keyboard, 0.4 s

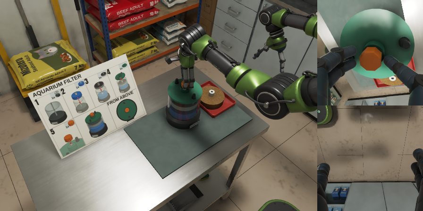R 545 828 1042, 0 100 0, -65 0 76, 126, tips 0 -75 146, 12 74 147, -12 74 147. L 113 744 804, 3 98 -17, -15 18 97, 43, tips 0 31 145, 12 -29 147, -12 -29 147. Base. Camera 966, 0 74 67, 100 0 0

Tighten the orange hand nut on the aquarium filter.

-
